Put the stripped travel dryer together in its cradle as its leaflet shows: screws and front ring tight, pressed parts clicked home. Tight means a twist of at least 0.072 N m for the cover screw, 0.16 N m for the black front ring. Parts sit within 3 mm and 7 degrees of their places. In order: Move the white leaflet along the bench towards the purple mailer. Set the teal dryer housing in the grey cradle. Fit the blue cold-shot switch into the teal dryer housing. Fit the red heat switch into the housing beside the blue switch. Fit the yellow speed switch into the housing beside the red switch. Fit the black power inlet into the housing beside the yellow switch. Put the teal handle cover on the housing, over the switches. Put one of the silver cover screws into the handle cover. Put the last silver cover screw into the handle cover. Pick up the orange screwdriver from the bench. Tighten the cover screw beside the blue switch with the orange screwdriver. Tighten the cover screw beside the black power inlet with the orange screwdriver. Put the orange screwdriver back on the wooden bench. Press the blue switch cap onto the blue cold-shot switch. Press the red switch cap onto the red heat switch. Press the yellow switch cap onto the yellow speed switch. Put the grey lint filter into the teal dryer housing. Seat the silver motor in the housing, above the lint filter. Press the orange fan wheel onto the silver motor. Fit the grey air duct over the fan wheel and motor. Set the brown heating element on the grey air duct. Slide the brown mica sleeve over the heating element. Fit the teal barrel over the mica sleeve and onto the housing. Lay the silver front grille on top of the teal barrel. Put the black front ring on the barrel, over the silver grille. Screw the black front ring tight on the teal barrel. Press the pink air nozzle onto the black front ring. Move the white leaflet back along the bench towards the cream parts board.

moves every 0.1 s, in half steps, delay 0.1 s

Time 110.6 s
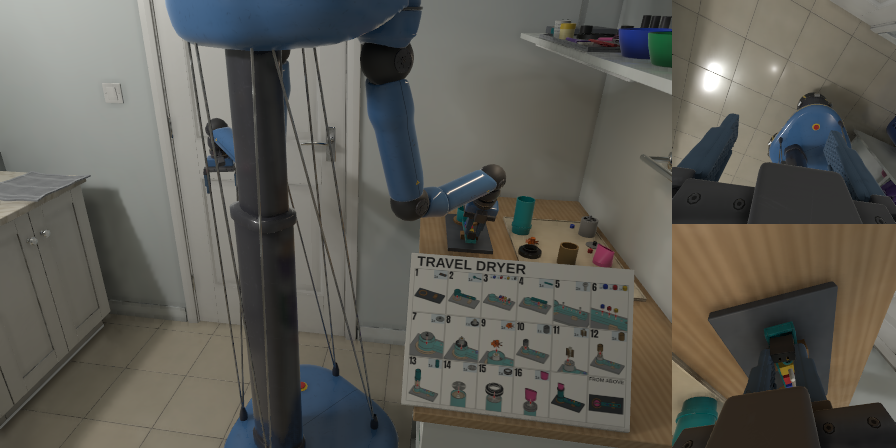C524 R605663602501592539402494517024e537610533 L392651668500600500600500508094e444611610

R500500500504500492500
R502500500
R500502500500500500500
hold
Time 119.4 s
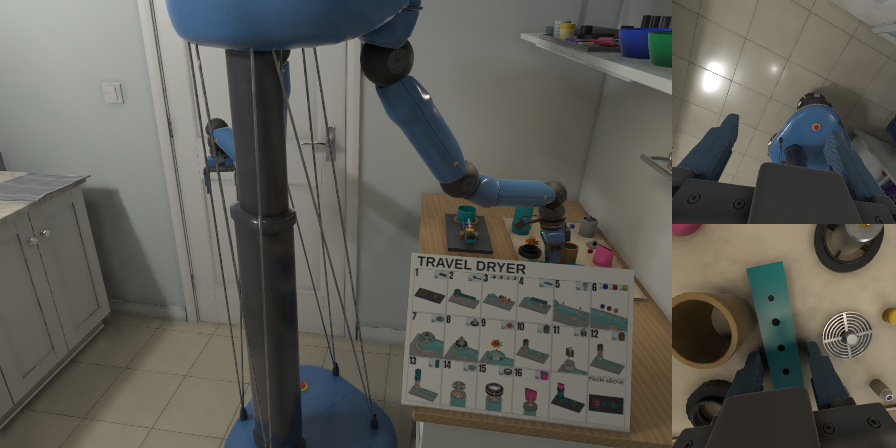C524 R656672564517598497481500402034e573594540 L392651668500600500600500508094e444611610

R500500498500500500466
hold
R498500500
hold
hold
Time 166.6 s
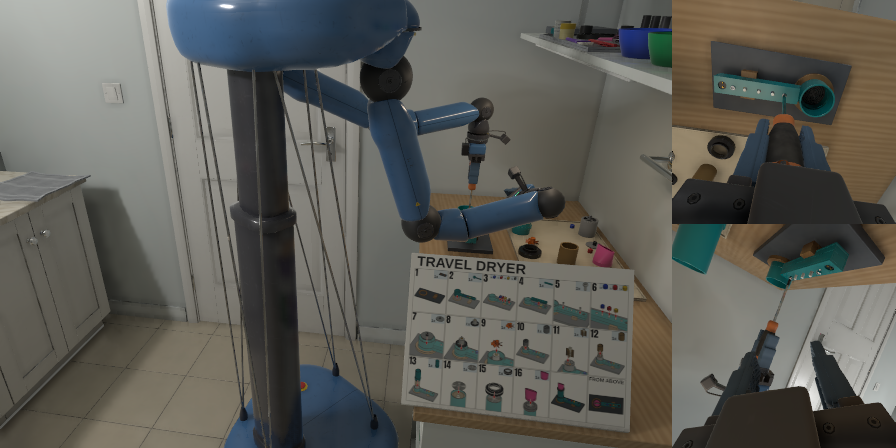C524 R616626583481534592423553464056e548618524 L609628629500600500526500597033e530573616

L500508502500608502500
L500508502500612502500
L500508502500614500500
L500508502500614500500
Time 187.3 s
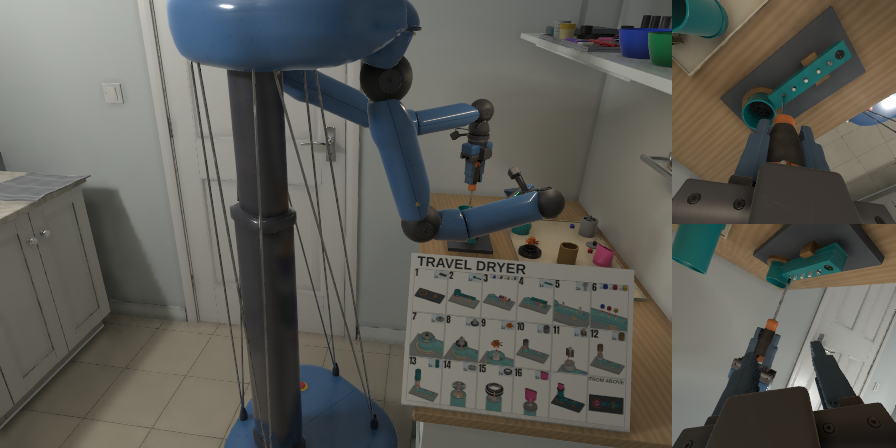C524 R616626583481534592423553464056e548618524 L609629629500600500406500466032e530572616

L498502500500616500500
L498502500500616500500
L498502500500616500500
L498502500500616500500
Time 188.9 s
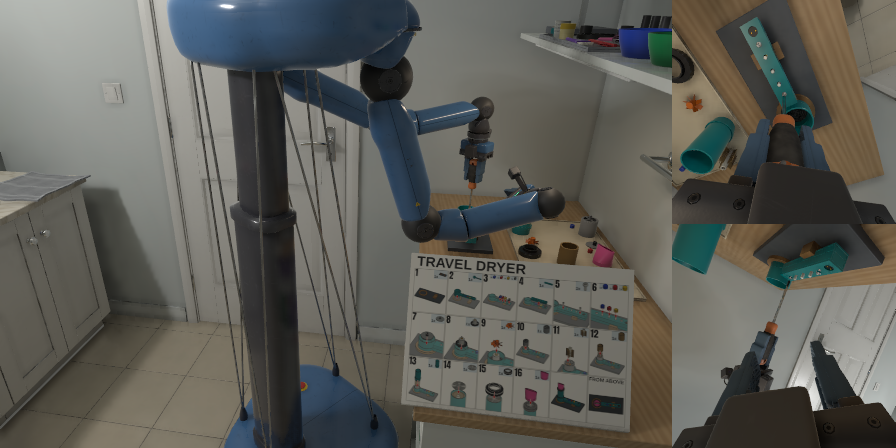C524 R616626583481534592423553464056e548618524 L609627629500600500417500556032e530573616

L500498500500388500500
L502498500500386500500
L502498500500386500500
L500498500500388500500
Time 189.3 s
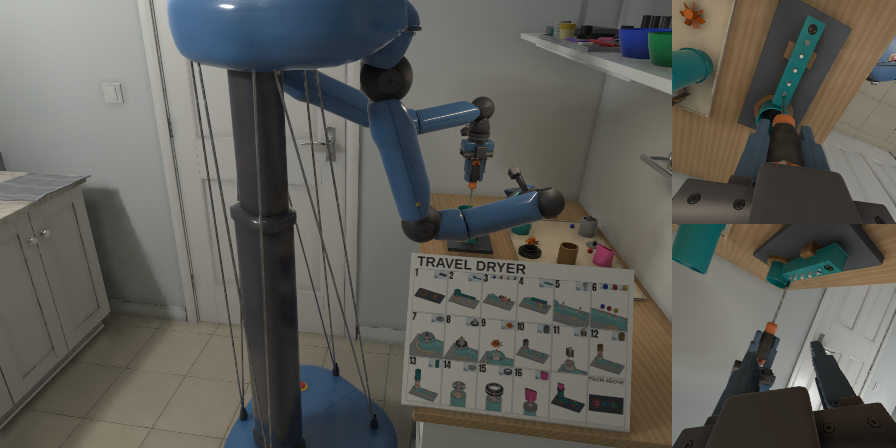C524 R616626583481534592423553464056e548618524 L609627629500600500404500474032e530572616

L500498500500388500500
L500498500500386500500
L500498500500388500500
L500500502500388500500
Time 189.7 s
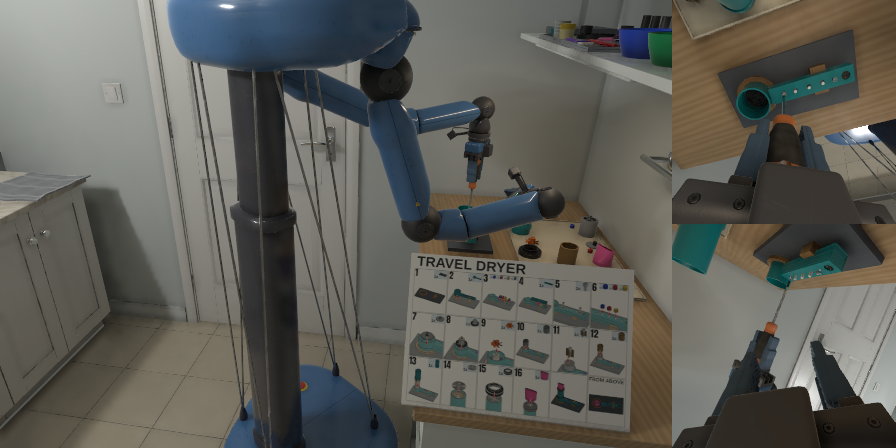C524 R616626583481534592423553464056e548618524 L609627629500600500448500415032e531572616

L500500502500386500500
L500498500500386500500
L498498500500388500500
L498500500500388500500
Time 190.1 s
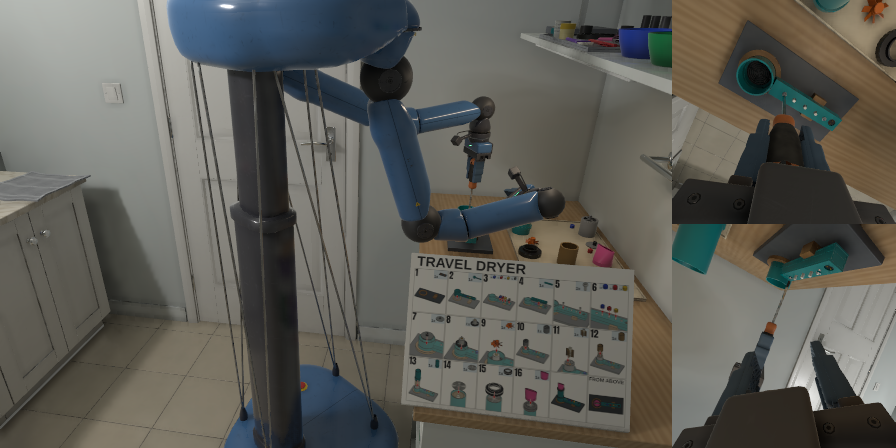C524 R616626583481534592423553464056e548618524 L609627629500600500542500409032e531571616

L498500502500388500500
L498498502500386498500
L498498500500386498500
L498498498500388500500
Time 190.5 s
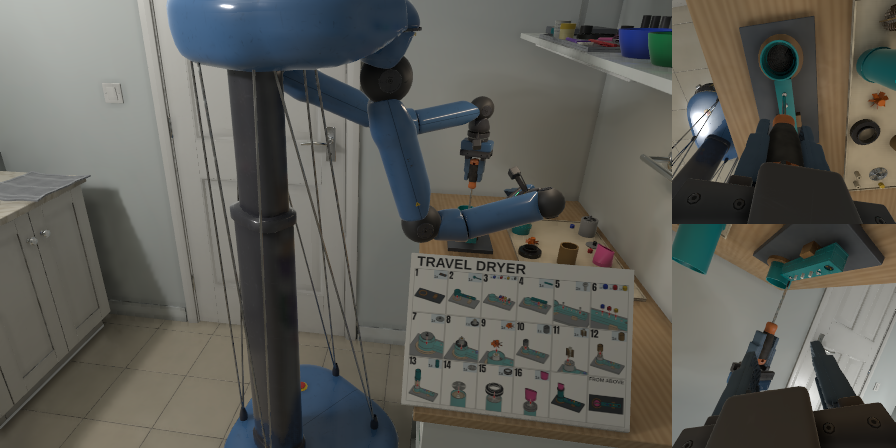C524 R616626583481534592423553464056e548618524 L609627630500600500596500473032e530573616

L498498498500388500500
L498500500500386500500
L498502500500394500500
L500506500500436500500
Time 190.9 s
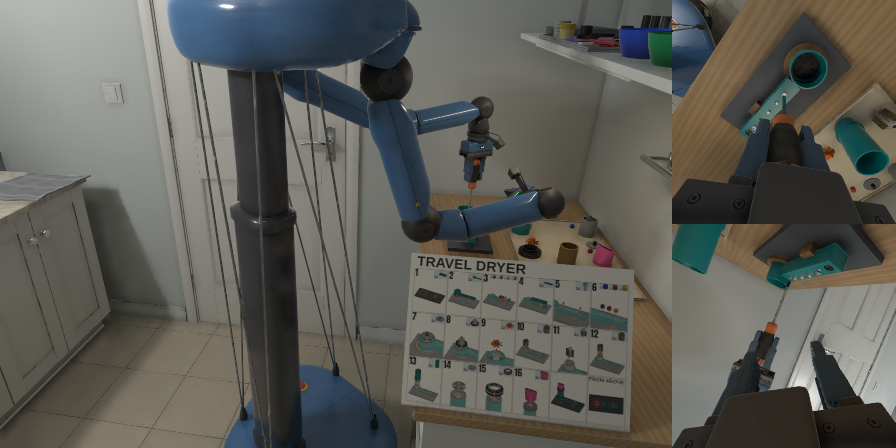C524 R616626583481534592423553464056e548618524 L609627630500600500584500554032e530573616

L500512500500478500500
L500510500
hold
hold
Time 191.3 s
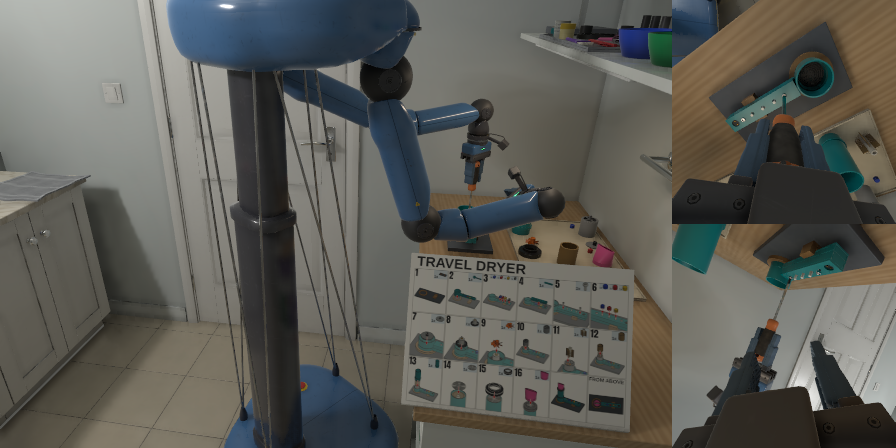C524 R616626583481534592423553464056e548618524 L609629629500600500578500562032e530572616

L500502500500550500500
L500502500500600500500
L500502500500614500500
L500502500500616500500
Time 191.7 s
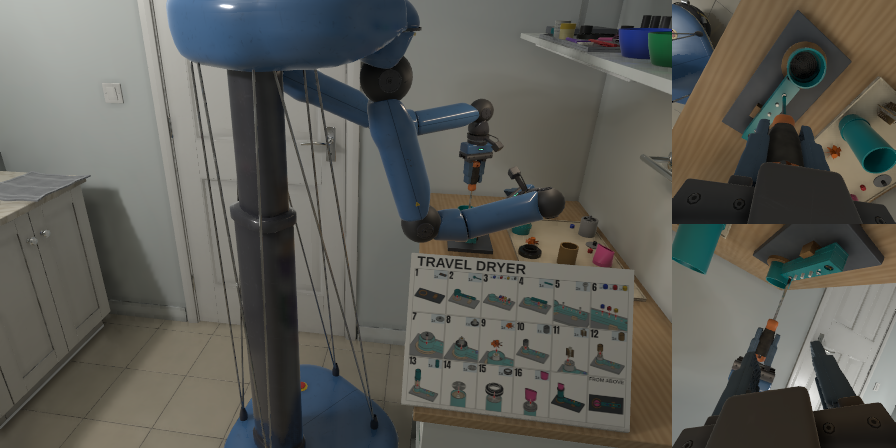C524 R616626583481534592423553464056e548618524 L609629630500600500600500509032e530572616

L500502500500618500500
L500502500500618500500
L500502500500616500500
L500502500500616502500
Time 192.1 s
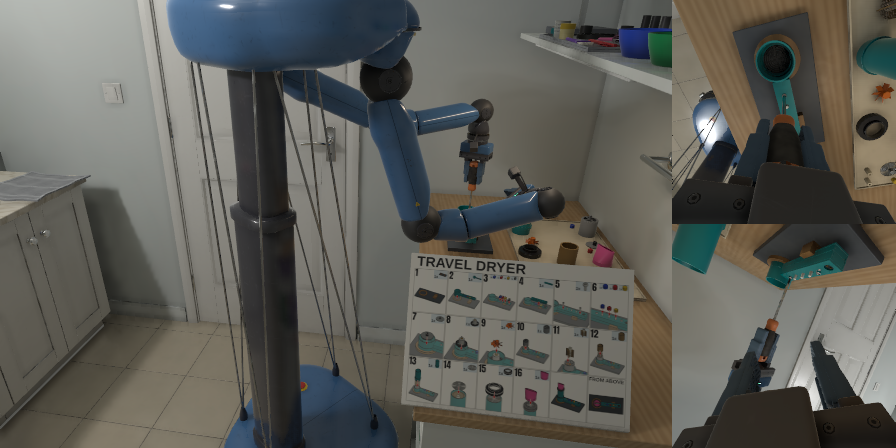C524 R616626583481534592423553464056e548618524 L609629629501600500570500428032e530572616

L500502498500616502500
L500502498500616500500
L500502498500616500500
L498502498500616500500
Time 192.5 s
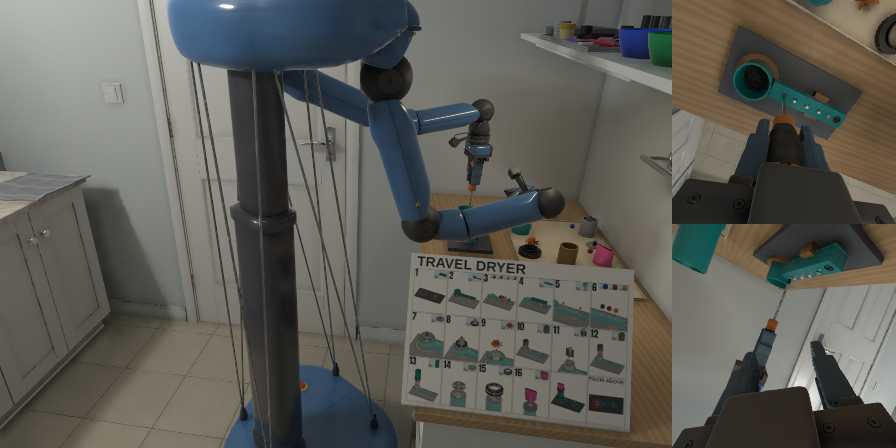C524 R616626583481534592423553464056e548618524 L609629629500600500488500401032e531572616

L498502498500616500500
L498502500500614500500
L498502500500614500500
L498502500500616500500
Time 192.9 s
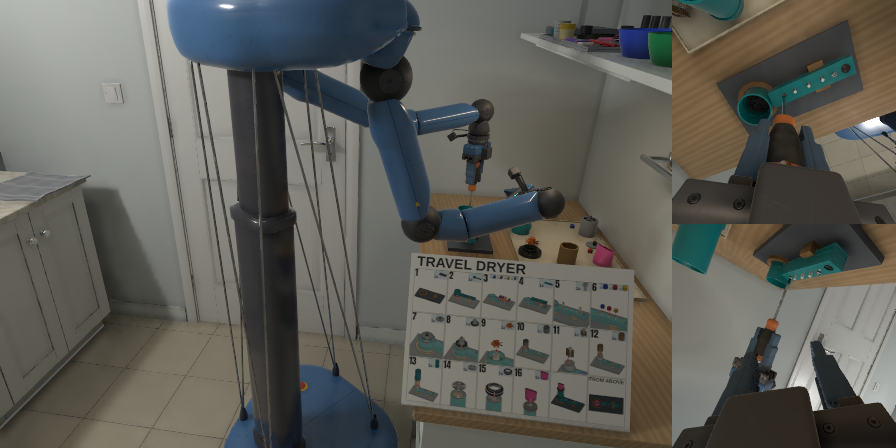C524 R616626583481534592423553464056e548618524 L609629629500600500416500446032e530572616

L498502500502616500500
L498502500502616500500
L498502500500616500500
L498502500500614500500
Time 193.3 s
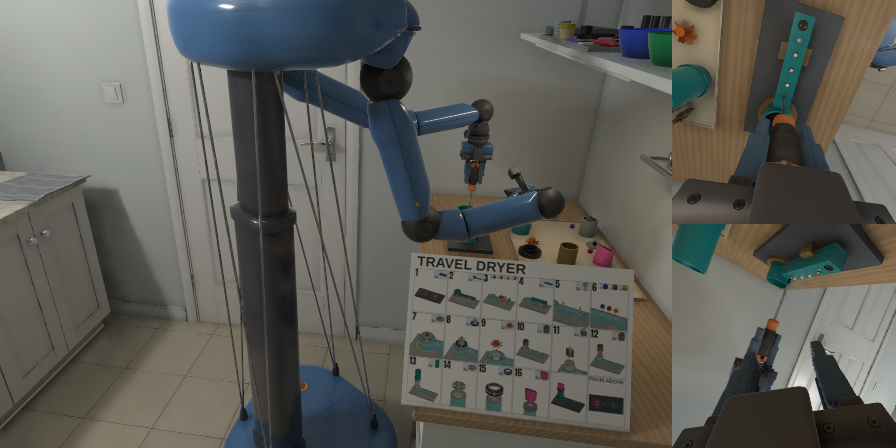C524 R616626583481534592423553464056e548618524 L609629629500600500405500532032e530573616

L498502500500614500500
L498502500500608500500
L500502500500566500500
L500502500500524500500
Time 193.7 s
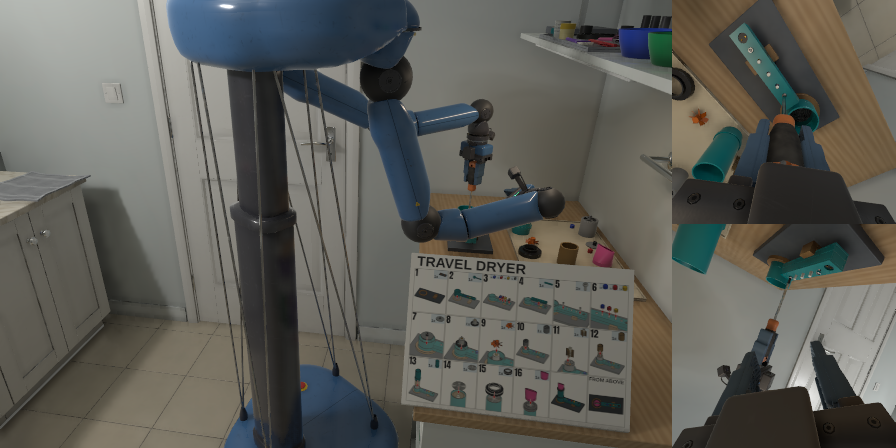C524 R616626583481534592423553464056e548618524 L609629629500600500450500586032e530573616

hold
hold
L500500500500488500500
L500498500500478500500
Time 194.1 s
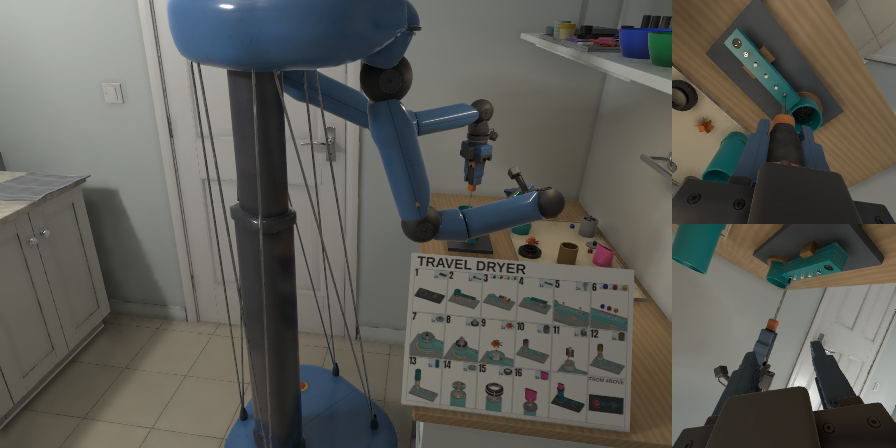C524 R616626583481534592423553464056e548618524 L609629629500600500451500587032e530573616

L500492500500484500500
L500486500500488500500
L500488500500454500500
L500494500500416500500
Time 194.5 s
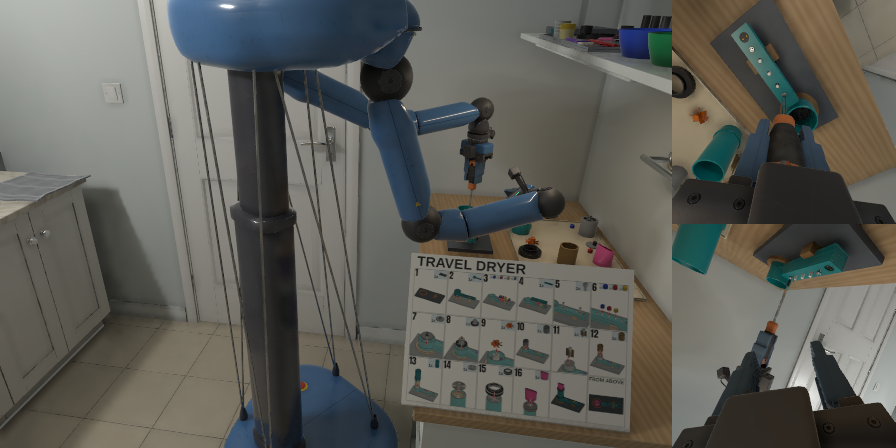C524 R616626583481534592423553464056e548618524 L609627629500600500431500573032e530573616

L500498500500400500500
L500498500500396500500
L502498498500394500500
L502498498500396500500
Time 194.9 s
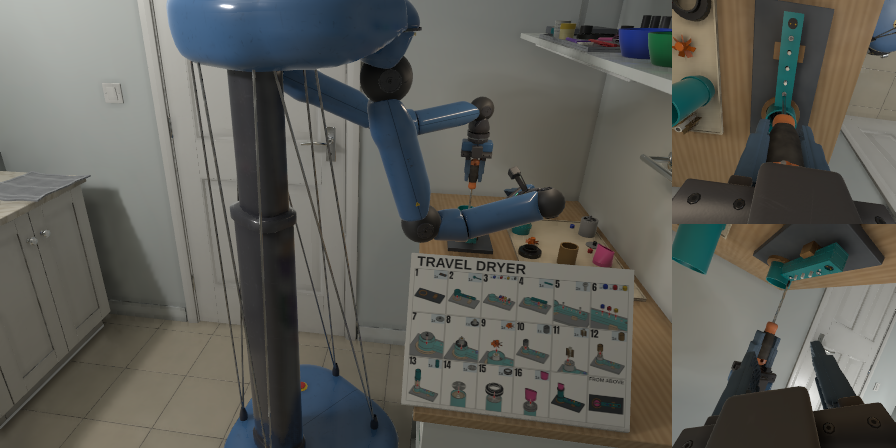C524 R616626583481534592423553464056e548618524 L609627629500600500400500503032e530572616

L500498500500396500500
L500498502500396500500
L500500502500396500500
L500500500500396500500
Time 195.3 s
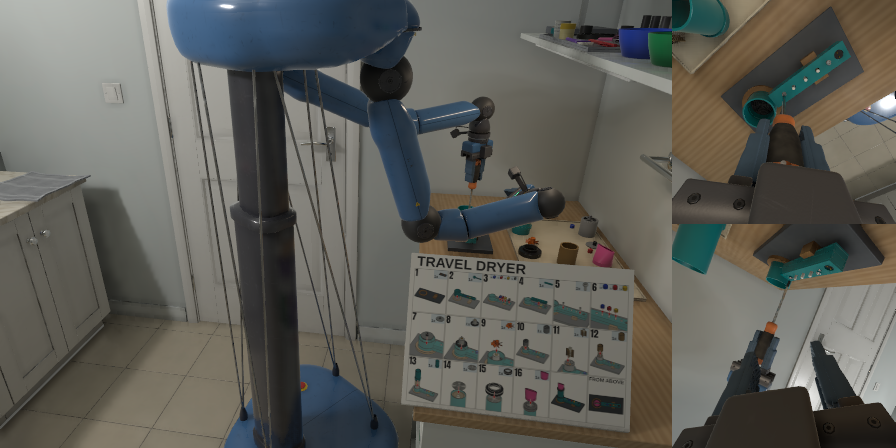C524 R616626583481534592423553464056e548618524 L609627629500600500428500430032e530572616

L500498500500396500500
L500498500500396500500
L500498502500396500500
L500498502500396500500
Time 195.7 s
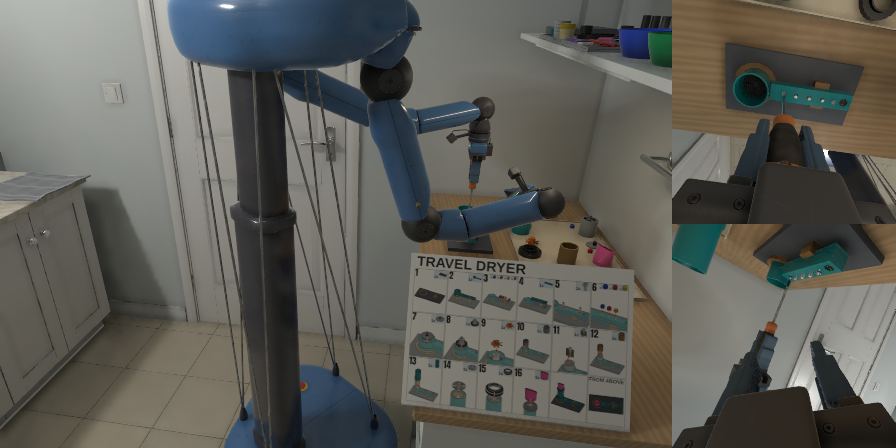C524 R616626583481534592423553464056e548618524 L609627629500600500500500400032e531571616

L498498500500396500500
L498500500500404500500
L498508500500440500500
L500514500
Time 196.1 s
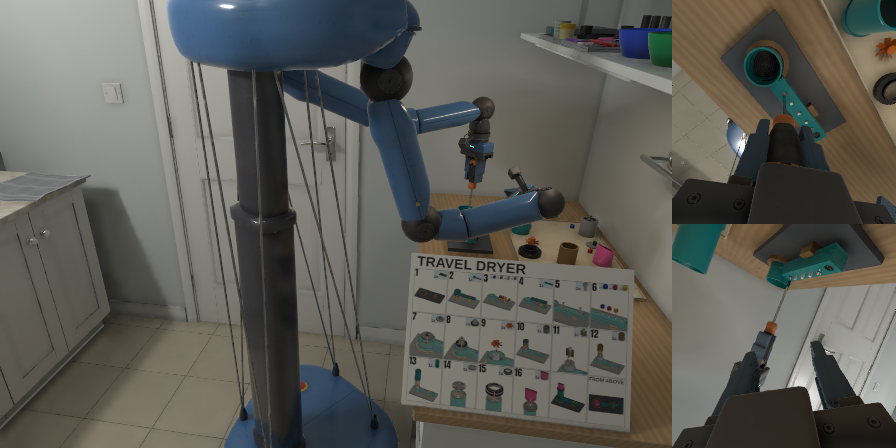C524 R616626583481534592423553464056e548618524 L609628629500600500559500419032e531571616

L500510500500496500500
L498504500
hold
hold
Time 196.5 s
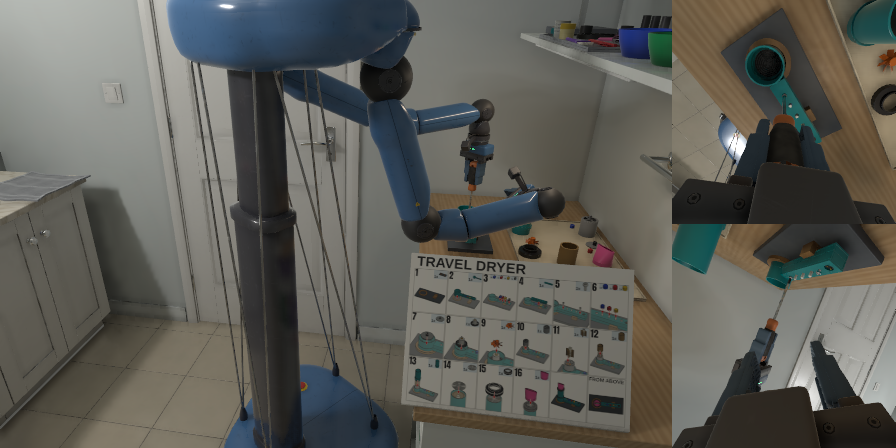C524 R616626583481534592423553464056e548618524 L609629629500600500563500422032e531572616

L500502500500548500500
L500502500500592500500
L500502498500606500500
L500502498500608500500
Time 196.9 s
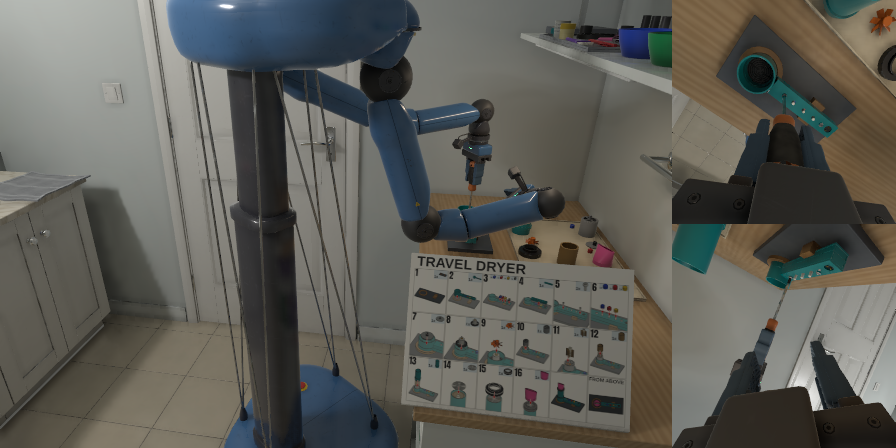C524 R616626583481534592423553464056e548618524 L609629629500600500523500403032e531572616

L500502498500610500500
L500502498500610500500
L498502498500610500500
L498502500500610500500
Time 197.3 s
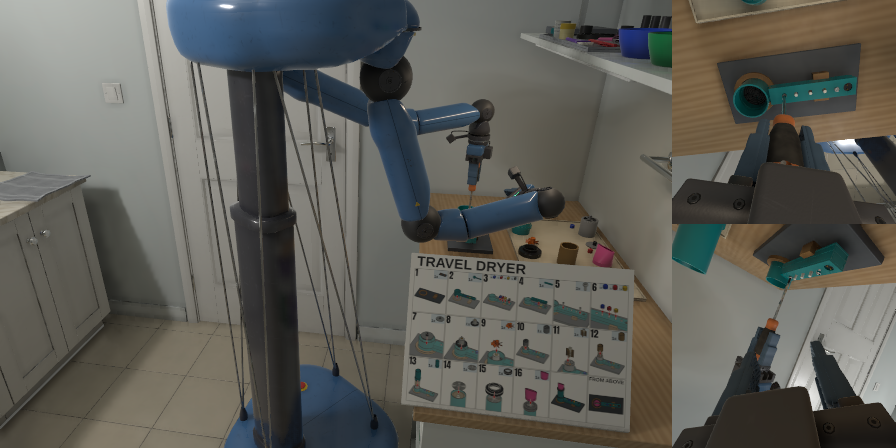C524 R616626583481534592423553464056e548618524 L609629629500600500436500423032e530572616

L498502500500608500500
L498502500500608500500
L498502500500608500500
L498502500500610500500
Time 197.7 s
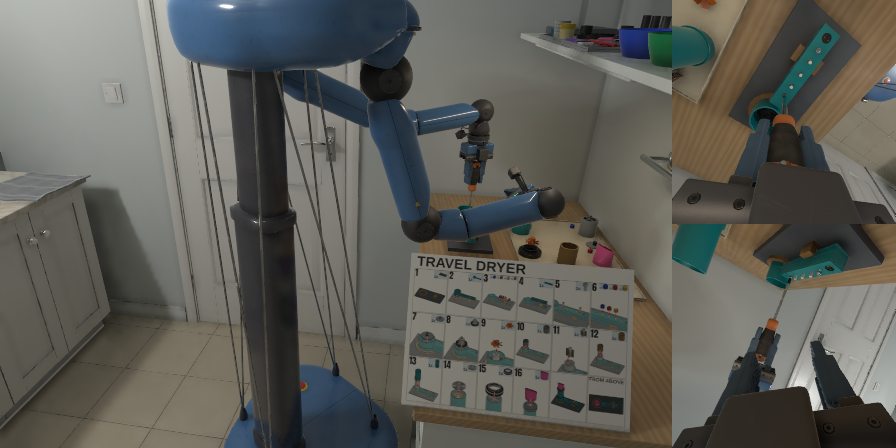C524 R616626583481534592423553464056e548618524 L609629629500600500400500495032e530572616

L498502500500610500500
L498502500502604500500
L498502500502578500500
L498502500500552502500
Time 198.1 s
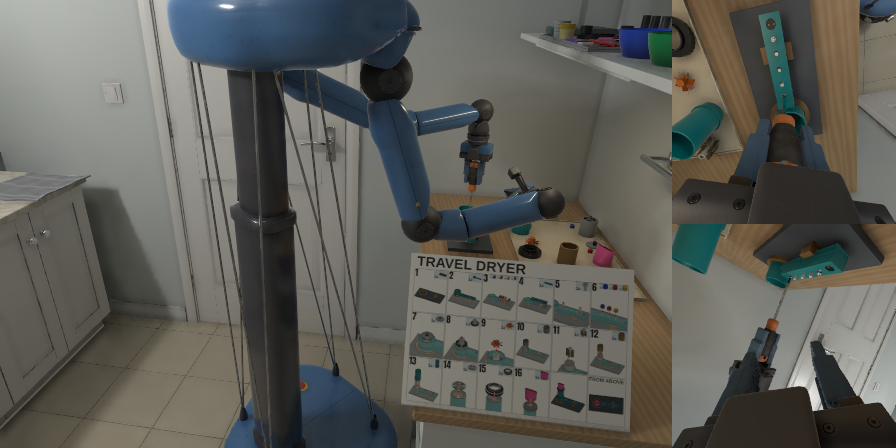C524 R616626583481534592423553464056e548618524 L609629629501600500422500562032e530573616

L500500500500494500500
hold
hold
hold
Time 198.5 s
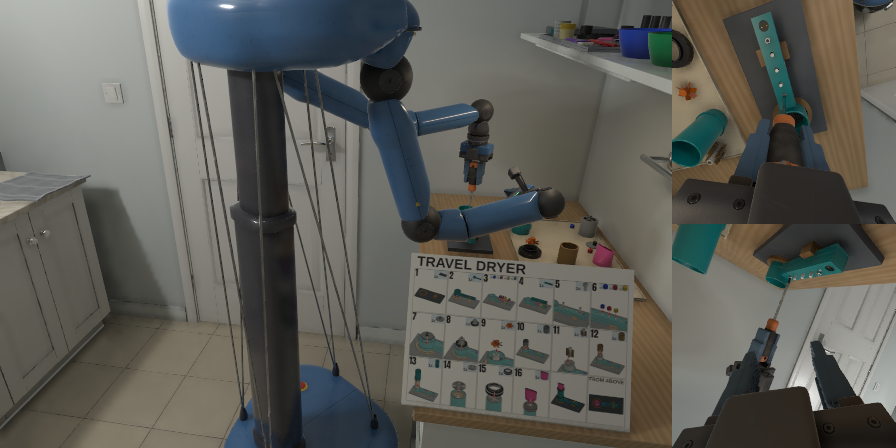C524 R616626583481534592423553464056e548618524 L609629629501600500420500561032e530573616

hold
L500500500500512500500
L498502502500524500500
L498502502500528500500
L498502502500526502500
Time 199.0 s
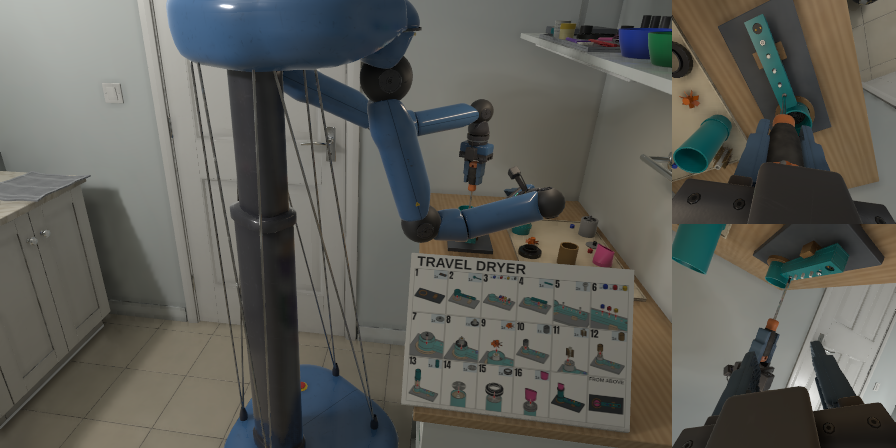C524 R616626583481534592423553464056e548618524 L609629629501600500429501571032e530573616

L500502500500518502500
hold
L498502500
L498502500500504500500
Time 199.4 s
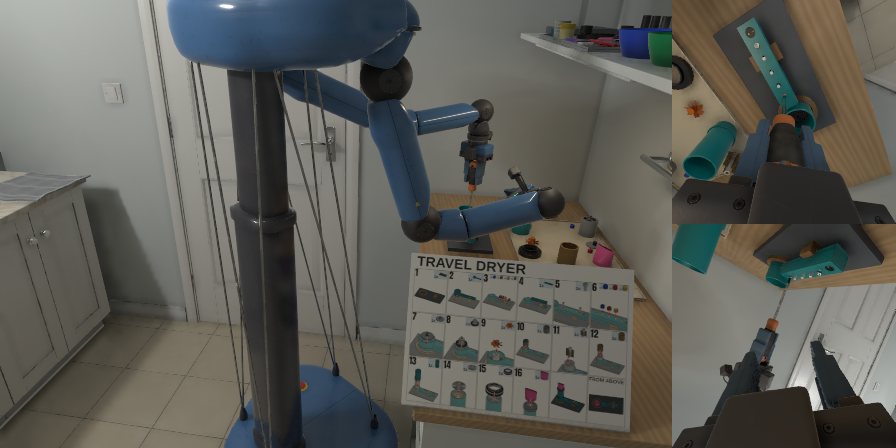C524 R616626583481534592423553464056e548618524 L609629629500600500434501575032e530573616

hold
hold
L498500500500492500500
L498498500500484502500
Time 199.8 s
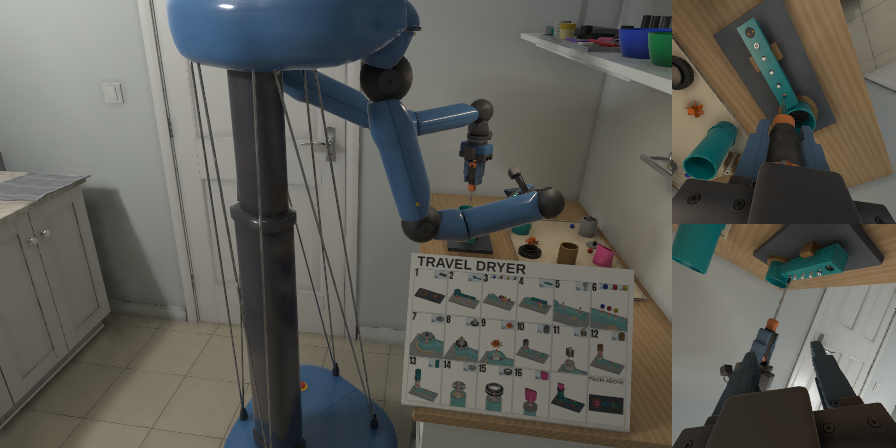C524 R616626583481534592423553464056e548618524 L609629629501600499434501575032e530573616

L500494500500488502500
L500486500
L500474500
L500470500502492500500
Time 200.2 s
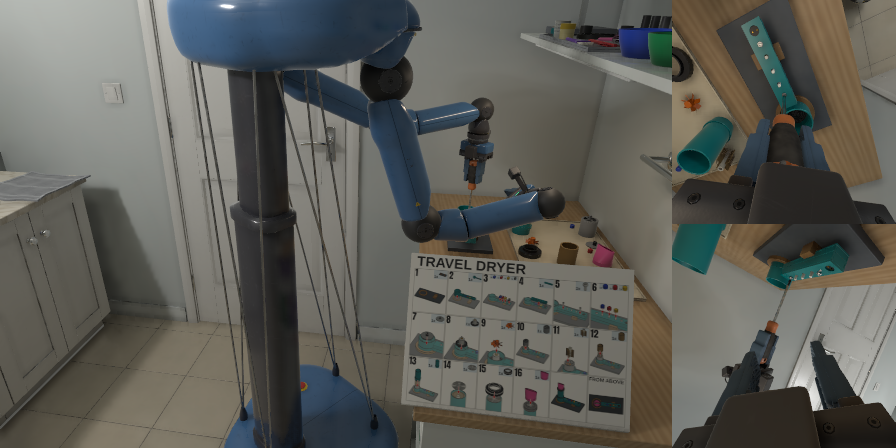C524 R616626583481534592423553464056e548618524 L609627629500600499429500570032e530573616

L498480498502452500500
L500492496500410500500
L498500492500392500500
L498500490500388500500
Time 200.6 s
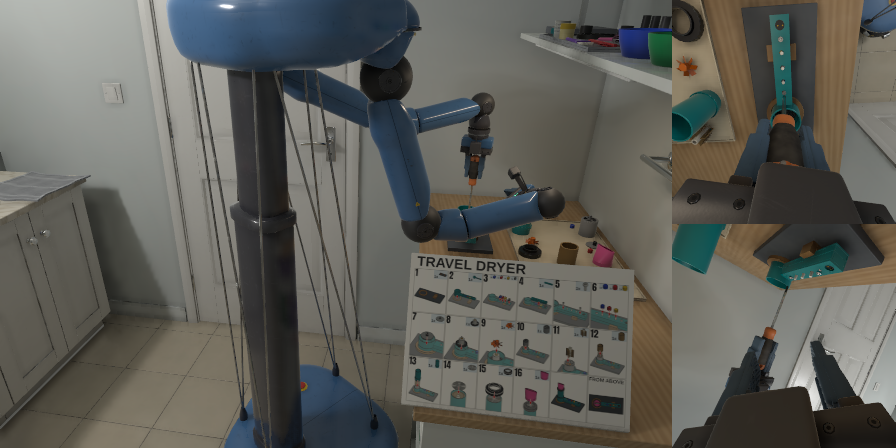C524 R616626583481534592423553464056e548618524 L609624628500600500402500520032e530573616

L496500486500388500500
L496498482500388500500
L496500480500388500500
L496498478500388500500
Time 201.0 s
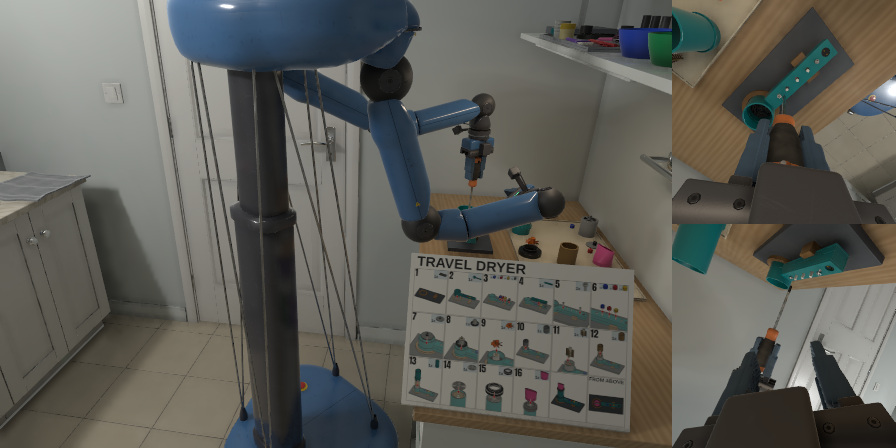C524 R616626583481534592423553464056e548618524 L608624625500600500421500439032e529574614

L496498476500388500500
L496500476500388500500
L496500476500388500500
L494500474498388500500
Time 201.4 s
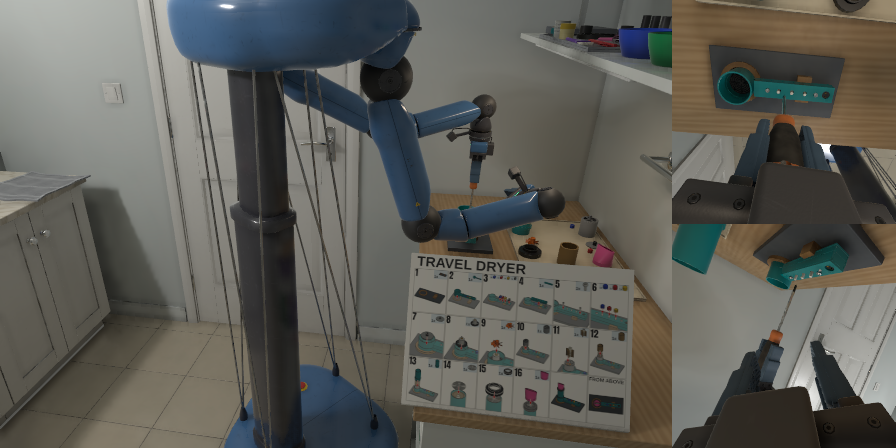C524 R616626583481534592423553464056e548618524 L607624619500600500495500400032e529576611

L494498474498388500500
L494498474500388500500
L496498474500388500500
L496500474500388500500
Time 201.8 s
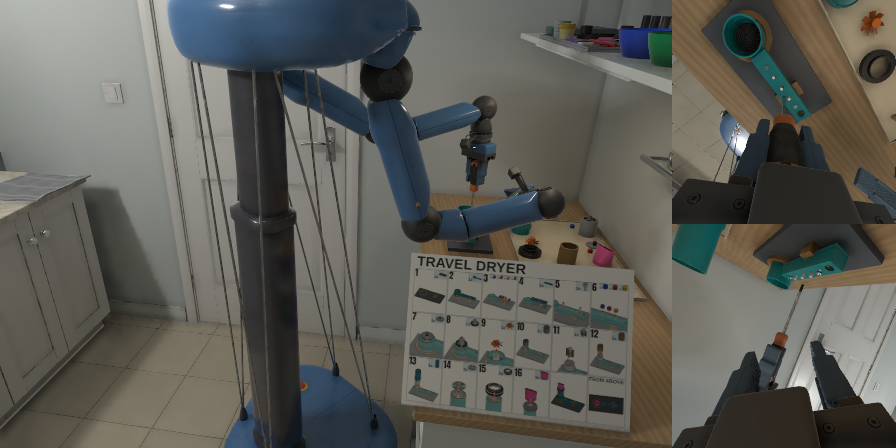C524 R616626583481534592423553464056e548618524 L606624614500600500572500431032e528579608

L496500476500388500500
L496500478500388500500
L496498480500388500500
L496498482500388500500
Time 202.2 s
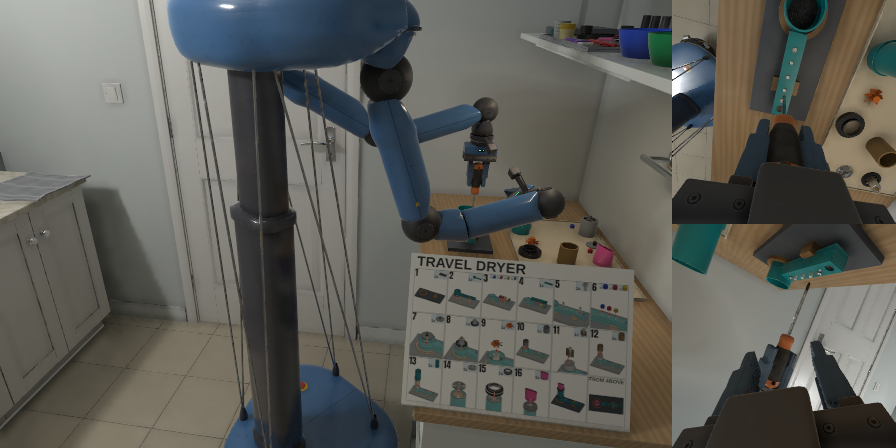C524 R616626583481534592423553464056e548618524 L605624609500600500600500509032e527580606

L496500486500388500500
L498500488500388500500
L498498492500388500500
L498498496500396500500
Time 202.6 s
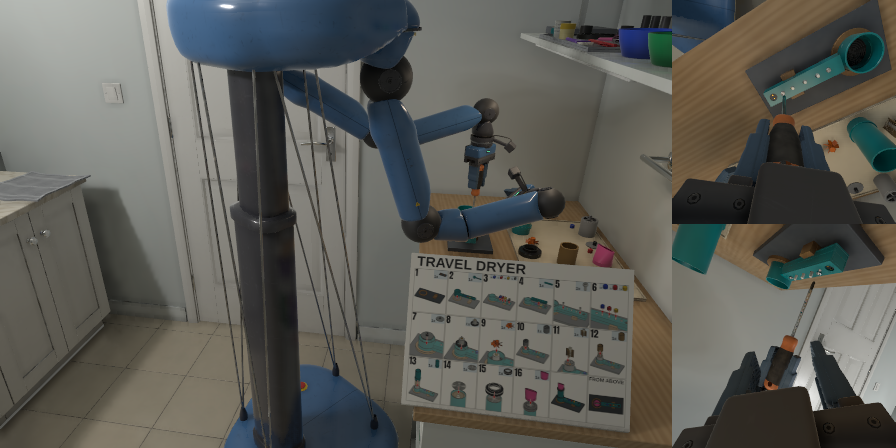C524 R616626583481534592423553464056e548618524 L605624606500600500558500582032e527580604

L498500498500436500500
L500500498500478500500
hold
hold
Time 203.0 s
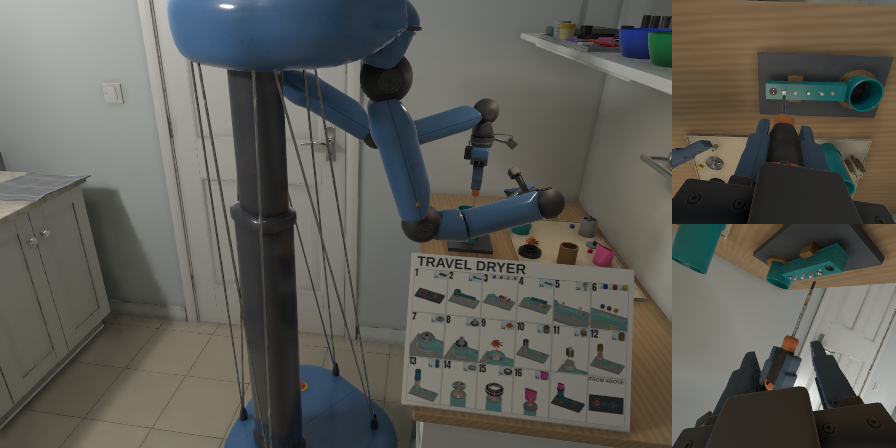C524 R616626583481534592423553464056e548618524 L605625606500600500532500595032e527580604

L498504500
L496512500
L496514500
L498510500
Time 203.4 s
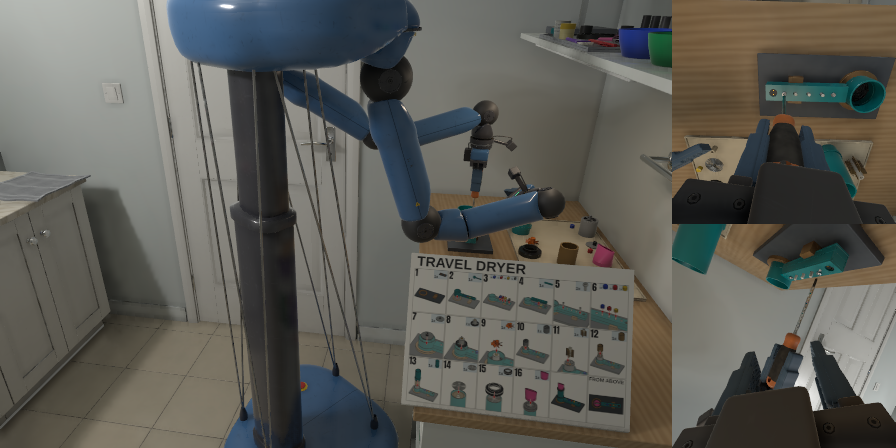C524 R616626583481534592423553464056e548618524 L605627606500600500532500595032e526581604

L500508500
L500508500500506498500
L500506500500546498500
L500502500500590500500
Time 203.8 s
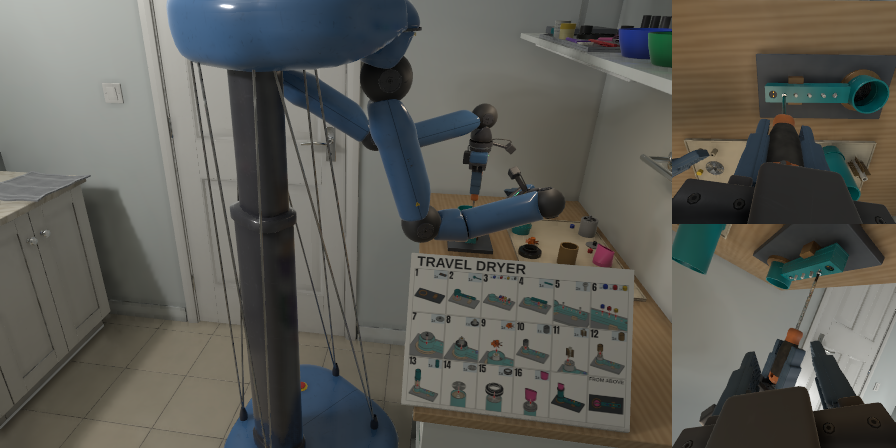C524 R616626583481534592423553464056e548618524 L605628606500600500546500589032e525582604

L500502500500610500500
L500502500500612500500
L500502500500612500500
L500500500500612500500
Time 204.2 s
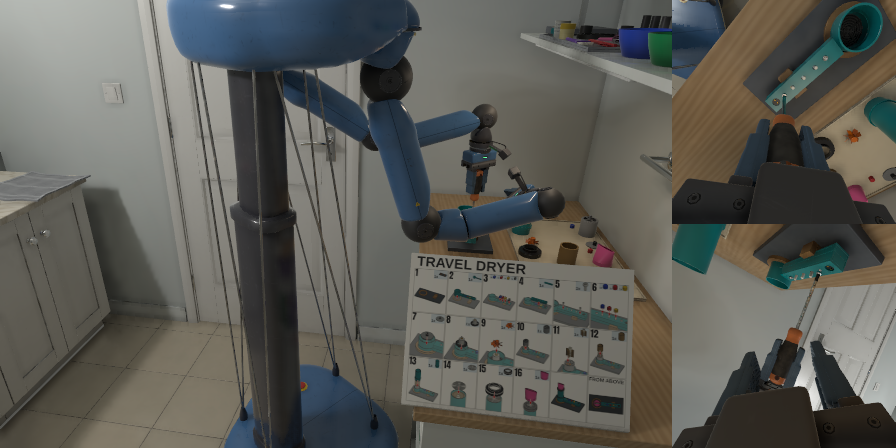C524 R616626583481534592423553464056e548618524 L605628606500600500597500524032e525582604

L500502500500612500500
L502502500500612500500
L502502500500612500500
L502500500500612500500
